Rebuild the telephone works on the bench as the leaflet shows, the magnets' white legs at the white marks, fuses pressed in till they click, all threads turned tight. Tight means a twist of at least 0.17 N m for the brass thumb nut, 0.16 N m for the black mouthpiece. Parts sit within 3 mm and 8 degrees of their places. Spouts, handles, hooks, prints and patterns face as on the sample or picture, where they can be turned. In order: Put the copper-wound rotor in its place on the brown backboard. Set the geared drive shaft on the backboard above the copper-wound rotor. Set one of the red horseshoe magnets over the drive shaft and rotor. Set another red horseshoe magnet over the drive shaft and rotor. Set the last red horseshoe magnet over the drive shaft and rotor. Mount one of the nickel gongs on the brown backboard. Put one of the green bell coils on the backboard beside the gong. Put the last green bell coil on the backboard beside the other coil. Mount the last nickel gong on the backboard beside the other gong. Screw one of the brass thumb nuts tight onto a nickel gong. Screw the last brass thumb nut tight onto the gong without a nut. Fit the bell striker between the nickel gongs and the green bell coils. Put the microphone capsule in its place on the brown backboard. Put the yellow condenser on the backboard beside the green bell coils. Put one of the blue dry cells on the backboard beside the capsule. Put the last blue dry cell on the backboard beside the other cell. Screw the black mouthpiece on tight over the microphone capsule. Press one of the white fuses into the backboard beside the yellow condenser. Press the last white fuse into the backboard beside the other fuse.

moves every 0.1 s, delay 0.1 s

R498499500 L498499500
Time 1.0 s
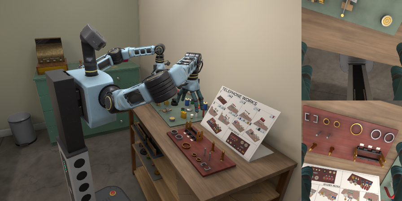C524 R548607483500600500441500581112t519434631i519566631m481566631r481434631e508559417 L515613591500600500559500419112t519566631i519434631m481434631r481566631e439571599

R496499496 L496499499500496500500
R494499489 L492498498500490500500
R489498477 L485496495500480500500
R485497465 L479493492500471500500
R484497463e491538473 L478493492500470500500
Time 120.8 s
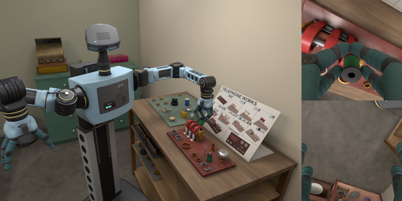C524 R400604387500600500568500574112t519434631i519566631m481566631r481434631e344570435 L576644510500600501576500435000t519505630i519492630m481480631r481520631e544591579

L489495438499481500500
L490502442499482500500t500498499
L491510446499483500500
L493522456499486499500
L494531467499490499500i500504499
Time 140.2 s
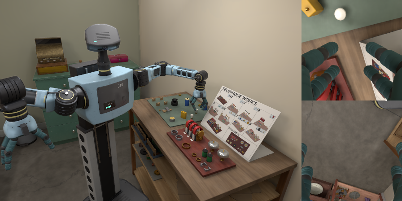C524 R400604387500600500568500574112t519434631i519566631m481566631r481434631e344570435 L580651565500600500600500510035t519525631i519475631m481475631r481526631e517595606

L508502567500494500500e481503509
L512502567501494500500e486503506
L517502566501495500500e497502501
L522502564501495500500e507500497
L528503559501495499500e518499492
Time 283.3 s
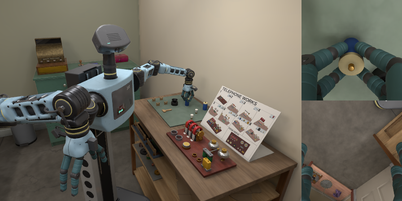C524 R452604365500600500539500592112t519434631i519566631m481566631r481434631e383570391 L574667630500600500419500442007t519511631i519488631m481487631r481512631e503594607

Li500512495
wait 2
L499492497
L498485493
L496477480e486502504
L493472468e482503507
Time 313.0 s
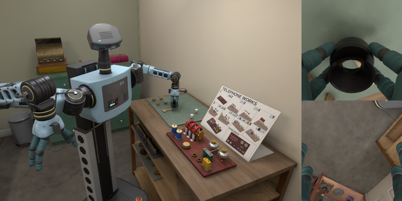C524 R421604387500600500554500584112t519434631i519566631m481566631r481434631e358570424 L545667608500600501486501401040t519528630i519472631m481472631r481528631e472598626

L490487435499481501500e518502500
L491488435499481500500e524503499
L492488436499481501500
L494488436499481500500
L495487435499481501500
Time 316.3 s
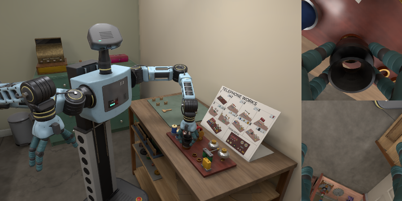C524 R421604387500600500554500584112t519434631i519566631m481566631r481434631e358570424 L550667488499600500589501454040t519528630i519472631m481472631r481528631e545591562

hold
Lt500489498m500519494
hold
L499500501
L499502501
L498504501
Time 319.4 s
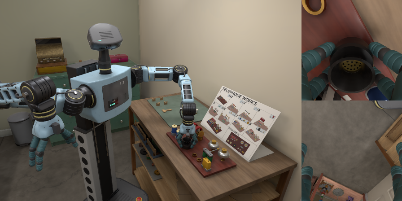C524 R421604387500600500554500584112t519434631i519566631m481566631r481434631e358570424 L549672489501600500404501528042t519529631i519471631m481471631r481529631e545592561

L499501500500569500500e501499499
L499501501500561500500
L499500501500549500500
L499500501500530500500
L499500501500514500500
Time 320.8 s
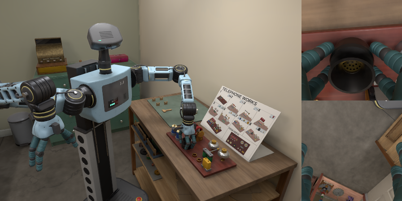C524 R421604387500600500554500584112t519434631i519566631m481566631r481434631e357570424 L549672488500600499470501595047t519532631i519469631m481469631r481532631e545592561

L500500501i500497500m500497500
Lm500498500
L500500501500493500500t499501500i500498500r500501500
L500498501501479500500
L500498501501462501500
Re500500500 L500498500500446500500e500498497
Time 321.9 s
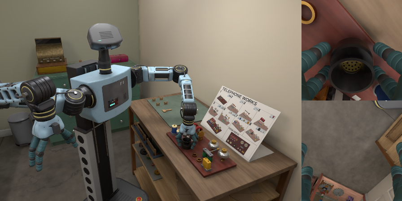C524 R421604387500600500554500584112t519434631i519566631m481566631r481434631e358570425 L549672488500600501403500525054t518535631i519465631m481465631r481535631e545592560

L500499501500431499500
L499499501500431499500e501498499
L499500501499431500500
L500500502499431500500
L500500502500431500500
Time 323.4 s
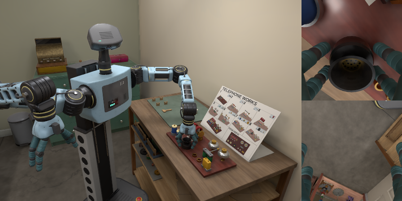C524 R421604387500600500554500584112t519434631i519566631m481566631r481434631e358570424 L549672488500600500598500478055t518535631i519465631m481465631r481535631e545592561

L500500501500431500500
L499500501500431500500
L499499501500435500500
L499499502500444500500
L500499502500460500500t500495500i500505500m500505500r500495500
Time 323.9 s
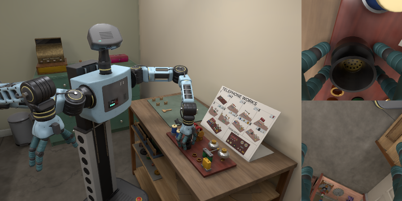C524 R421604387500600500554500584112t519434631i519566631m481566631r481434631e358570424 L549672488500600500568500574055t518535631i519465631m481465631r481535631e545593561

L500500501500479500500
Lt500495500
Lt500495500i500505500m500505500r500495500
Lt500499500i500502500m500502500r500498500
Lt500496499i500506499m500506499r500493499
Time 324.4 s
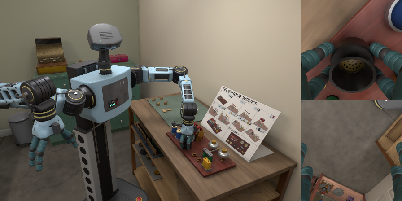C524 R421604387500600500554500584112t519434631i519566631m481566631r481434631e358570424 L549672488500600501538500593044t518530631i519470631m481470631r481531631e545593561

Lt500495499i500507499m500507499r500492499
Lt500494499i500508499m500508499r500491499
hold
Lr500491498
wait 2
L500499501500514500500
L500499501500529500500e501496499
L499499501500548500500
L499499501500559500500
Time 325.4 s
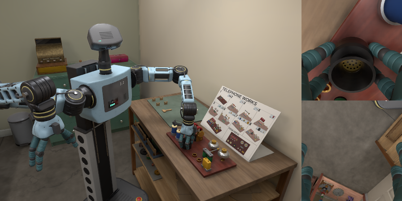C524 R421604387500600500554500584112t519434631i519566631m481566631r481434631e358570424 L549672488500600500557500582042t519529631i519471631m481472631r481529631e545593561

L499500501500567500500
L500500501500569500500
L500500501500569500500
L500499501500569500500e501498498
L500499500500569500500
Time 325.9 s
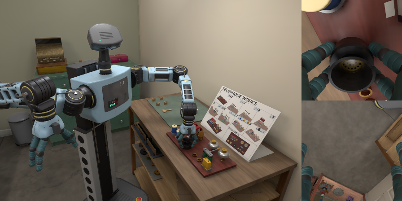C524 R421604387500600500554500584112t519434631i519566631m481566631r481434631e358570424 L549672489500600500600500496042t519529631i519471631m481472631r481529631e545593561

L500500500500570500500
L499500500500570500500
L499500501500570500500i500509498m500509498r500493499
L499500501500569500500e501498499
L500499501500569500500
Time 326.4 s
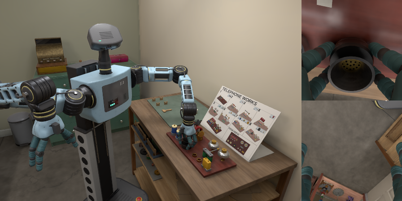C524 R421604387500600500554500584112t519434631i519566631m481566631r481434631e358570424 L549672488500600501545501411041t519528631i519471631m481471631r481529631e545593561

L500499501499569500500
L500499500499569501500
L500500500500569501500
L499500500500570500500e501498498
L499500500500570500500
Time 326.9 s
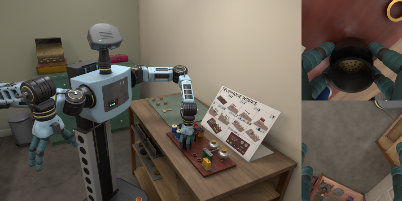C524 R421604387500600500554500584112t519434631i519566631m481566631r481434631e358570424 L549672488500600501444500417041t519528631i519471631m481471631r481529631e545593561

L499499500500570500500
L499499500500569500500
L499499501500569500500
L499500501500569501500e501499499
L500500500500570501500
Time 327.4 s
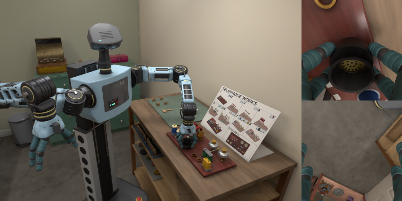C524 R421604387500600500554500584112t519434631i519566631m481566631r481434631e358570424 L549672489500600501400500508041t519528631i519471631m481471631r481529631e545592560

L499499500500570501500
L499499500500568500500
L499500501500560500500
L499500501500548500500e500498499
Re501502498 L499499501500530500500
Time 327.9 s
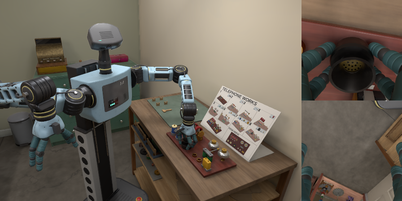C524 R421604387500600500554500584112t519434631i519566631m481566631r481434631e358570425 L549672488500600501454500589041t519529631i519472631m481472631r481529631e545592560

hold
hold
L499499501500501500500
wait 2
Lt500497500i500505499m500506499r500494499
Lt500499500i500502500m500502500r500498500
Lt500501500i500499500m500499500r500501500
Lt500503500i500497500m500497500r500503500
Lt500505500i500495500m500495500r500505500
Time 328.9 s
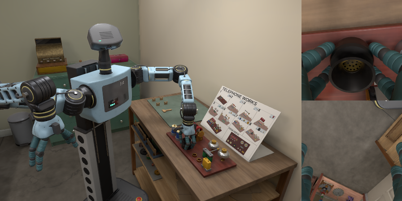C524 R421604387500600500554500584112t519434631i519566631m481566631r481434631e358570424 L549672488500600501471500596044t519530631i519470631m481471631r481530631e545592560

Lt500506500i500494500m500493500r500506500
L500500501t500504500r500504500
Li500497500m500497500
L500500501500498500500i500499500
L500500501500486500500
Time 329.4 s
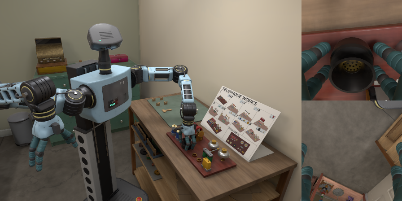C524 R421604387500600500554500584112t519434631i519566631m481566631r481434631e358570424 L549672488500600501471500596055t519535631i519465631m481464631r481535631e545592560

L500499501500471500500
L500499501499454500500e499498498
L500499501499442500500
L500500501499435500500
L500500501500432500500
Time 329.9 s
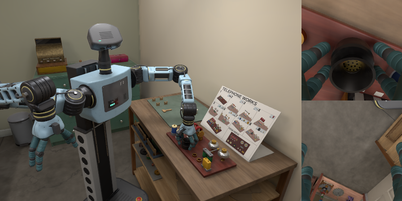C524 R421604387500600500554500584112t519434631i519566631m481566631r481434631e358570424 L549672488500600500423500564055t519535631i519465631m481464631r481535631e545591560

L500500501500432500500
L499499501500432500500e501500499
L499500501500432499500
L499500502500431499500
L500500502500431500500
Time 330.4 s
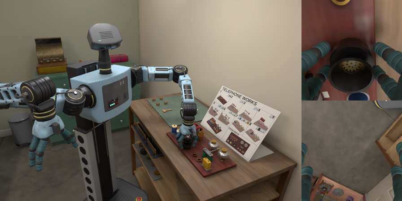C524 R421604387500600500554500584112t519434631i519566631m481566631r481434631e358570424 L549672488500600501406500466055t519535631i519465631m481464631r481535631e545592560

L500499502500432500500e501500500
L500499501500432500500
L500499501500432499500
L499500501500432499500
L499500501500432499500e501499500
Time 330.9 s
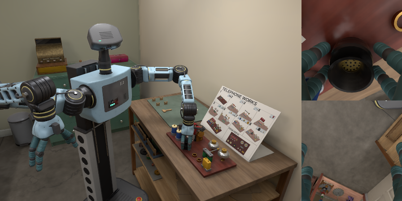C524 R421604387500600500554500584112t519434631i519566631m481566631r481434631e358570424 L549672488500600500482500402055t519535631i519465631m481464631r481535631e545592561

L500500501500432500500
L500499501500432500500
L500500501500431500500
L499500501500431500500e501498500
L500500501500432499500
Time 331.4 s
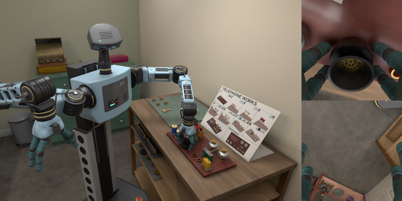C524 R421604387500600500554500584112t519434631i519566631m481566631r481434631e358570424 L549672488500600500576500435055t519535631i519465631m481464631r481535631e545593561

L500499501500434499500
L499499501500441500500
L499499501499452500500t500495500i500505500m500505500r500495500
L500500502500470500500
L500500502500486500500t500495500i500505500m500505500r500495500
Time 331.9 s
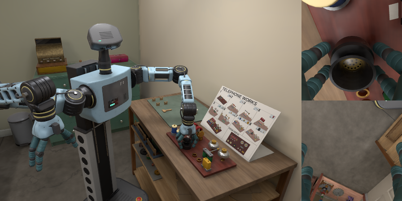C524 R421604387500600500554500584112t519434631i519566631m481566631r481434631e358570424 L549672488500600500598500519051t519533631i519466631m481466631r481534631e545593561

Lt500495500i500505500m500505500r500495500
Lt500499500i500502500m500502500r500498500
Lt500496499i500507499m500507499r500493499
Lt500495499i500508498m500508498r500491498
Lt500494499i500509498m500509498
Lt500494499r500491498
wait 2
L500499501500514500500m500507499
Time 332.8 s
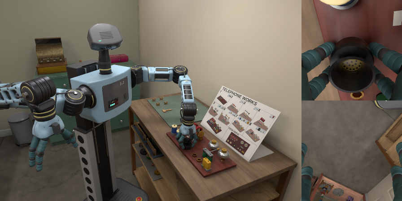C524 R421604387500600500554500584112t519434631i519566631m481566631r481434631e358570424 L549672488500600500597500526042t519529631i519471631m481472631r481529631e545593561

L500499501500529500500
L500499501500547500500
L499499501500558500500e501497498
L499499501499564500500
L499499501500567500500
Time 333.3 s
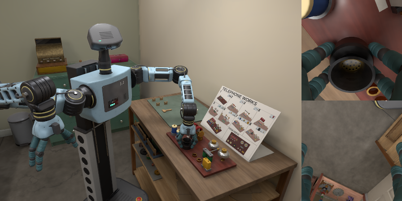C524 R421604387500600500554500584112t519434631i519566631m481566631r481434631e358570424 L549672488500600501598500479042t519529631i519471631m481471631r481529631e545593561

L500499501500567500500
L500500501500568500500
L500499501500567500500
L500499501500567500500e501498499
L500499501500567500500
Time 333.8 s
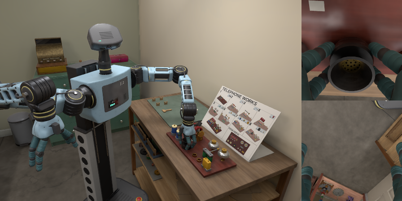C524 R421604387500600500554500584112t519434631i519566631m481566631r481434631e358570424 L549673488500600500532500405042t519528631i519471631m481471631r481529631e545593561

L500499501500568501500
L500499501500568501500
L500500501500567500500e501499499
L500500501499567500500
L500499500500566500500
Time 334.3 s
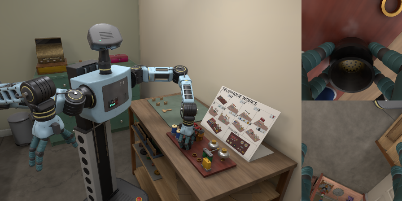C524 R421604387500600500554500584112t519434631i519566631m481566631r481434631e358570424 L549673488500600501435500424042t519528631i519471631m481471631r481529631e545592560

L500499500500558500500
L500499500500548500500
L499499501500530500500
hold
hold
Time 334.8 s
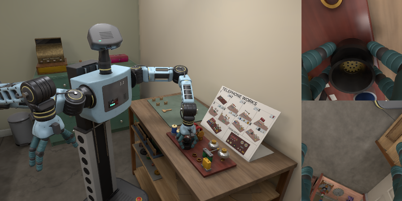C524 R421604387500600500554500584112t519434631i519566631m481566631r481434631e358570424 L550673488500600500400500493037t520526630i519473630m481471631r481531631e545592560

Lt498499500m500509498
L499500503
L499500503500502501500t499500500i500504500m500507499r500491499
Li500501500m500502500r500497500
Lt500501500i500499500m500499500r500501500
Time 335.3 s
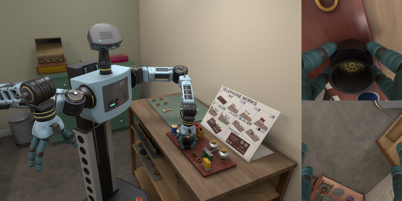C524 R421604387500600500554500584112t519434631i519566631m481566631r481434631e357570424 L549673488500600500400500496036t520525630i519473630m481470631r481531631e545592560

Lt500503500i500497500m500497500r500503500
L499500503500501500500t500506500i500495500m500495500r500505500
Lt499511500i500492500m500492500r500508500
Lt499511500m500494500r500504500
Lt498506501m500498500r500501500
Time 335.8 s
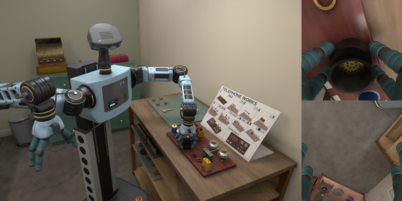C524 R421604387500600500554500584112t519434631i519566631m481566631r481434631e358570424 L549673488500600500400500498046t520531631i519469631m481466631r481536631e545593560

Lr500498500
hold
Lt500499500
hold
hold
L500491501
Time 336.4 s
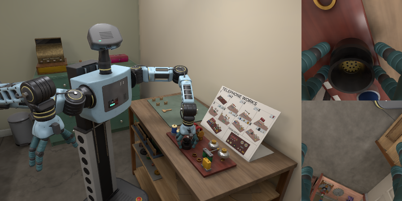C524 R421604387500600500554500584112t519434631i519566631m481566631r481434631e358570424 L549673488500600500400500498056t519536631i519464631m481463631r481536631e545593560

Re500501499 L500482501e500489502
L500468503
L501458506
L504453514501499500500
L508456525502498500500t500494500i500506501m500506500r500494500
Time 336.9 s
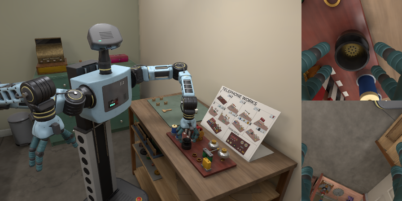C524 R421604387500600500554500584112t519434631i519566631m481566631r481434631e358570424 L550661489500600500400500498056t519536631i519464631m481463631r481536631e545588563

L513465538502497501500t500488500i500511501m500512500r500488500
L516475548503497501500t500498499i500503500m500503499r500497499
L519485555503497501500t500494499i500510498m500510498r500490498
L520493558504496501500t500499500i500502500m500502500r500498500
L521500560504496501500t500492499i500510498m500510498r500490498
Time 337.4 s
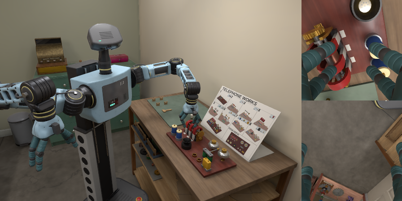C524 R421604387500600500554500584112t519434631i519566631m481566631r481434631e358570424 L555649507499600503400500494040t519529631i519473630m481472631r481528631e542584578

L521503561504496501500t500497501i500502501m500502501r500498501e482505542
L521505561504496500500t500496499i500506499m500506499r500494499
L521507562504496500500t500501501i500499501m500499501r500501501
L521507562504496500500i500498500
L521507562504496501500t500501501i500497501
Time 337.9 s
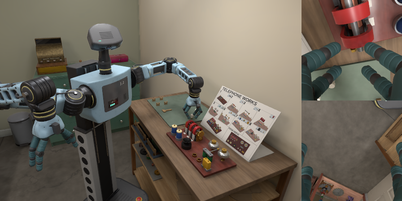C524 R421604387500600500554500584112t519434631i519566631m481566631r481434631e358570424 L564650534498600508401499488030t519524631i519478630m481477631r481522631e533587597

L521507562505496501500
L521507562505496500500r500501500
L521507562505496500500
L521507562504496500500
L521507562504496500500
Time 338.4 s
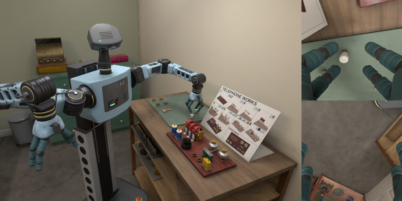C524 R421604387500600500554500584112t519434631i519566631m481566631r481434631e358570424 L573653561496599513402498482033t519525631i519475631m481476631r481524631e523591609

L521507562504496500500
L521507561505496499500
L520509559504496499500
L518514555504496499500
L516519547504497500500
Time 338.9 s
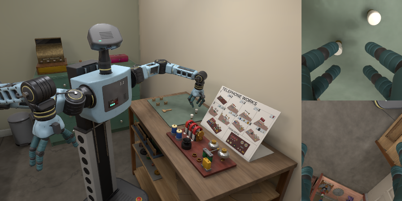C524 R421604387500600500554500584112t519434631i519566631m481566631r481434631e358570424 L581657587495598517403499475033t519525631i519475631m481476631r481524631e517594613

L511521533
L506520519502499499500
L502514508
hold
hold
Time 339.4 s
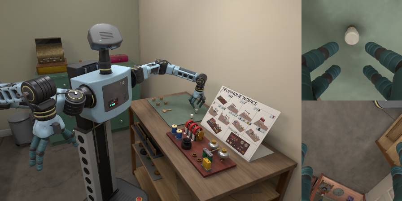C524 R421604387500600500554500584112t519434631i519566631m481566631r481434631e358570424 L585664599494598520404500473033t519525631i519475631m481476631r481524631e517594613

hold
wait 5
L498502500
L498504500
L498508500
L499511500
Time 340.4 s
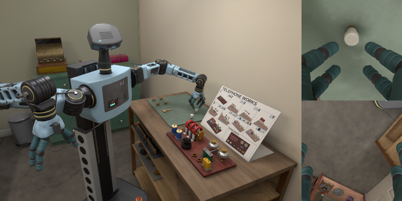C524 R421604387500600500554500584112t519434631i519566631m481566631r481434631e358570424 L584665599495598520404500473033t519525631i519475631m481476631r481524631e517594613

L499513500
L500513500
L499509500
hold
hold
